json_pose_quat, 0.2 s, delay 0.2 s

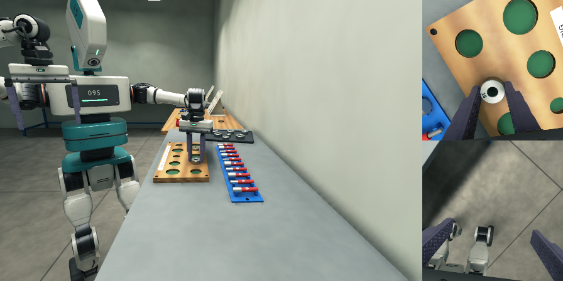R 421 -160 225, 0 0 -100, 0 -100 0, 128. L 512 299 40, 0 0 -100, -76 -64 0, 39. Base. Camera 1215 -134 367, -78 56 -29, 58 81 2
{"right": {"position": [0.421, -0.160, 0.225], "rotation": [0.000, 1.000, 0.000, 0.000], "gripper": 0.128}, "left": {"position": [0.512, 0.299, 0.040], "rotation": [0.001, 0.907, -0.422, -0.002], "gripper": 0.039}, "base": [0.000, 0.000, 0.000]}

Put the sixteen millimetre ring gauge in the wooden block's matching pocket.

{"right": {"position": [0.420, -0.160, 0.226]}, "left": {"position": [0.512, 0.299, 0.035], "gripper": 0.049}}
